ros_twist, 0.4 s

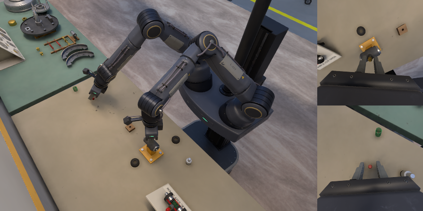R 586 -406 36, 37 -38 -85, -72 -70 0, 36. L 498 45 140, 0 0 -100, -51 -86 0, 22. Base. Camera 751 431 946, -37 -50 -79, -82 57 2

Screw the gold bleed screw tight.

right_twist: {linear: {x: 0.000, y: 0.000, z: 0.000}, angular: {x: 0.00, y: 0.00, z: 0.00}}
right_gripper: {position: 0.036}
left_twist: {linear: {x: 0.000, y: -0.001, z: 0.001}, angular: {x: 0.00, y: 0.00, z: 0.00}}
left_gripper: {position: 0.007}
cmd_vel: {linear: {x: 0.000, y: 0.000}, angular: {z: 0.000}}
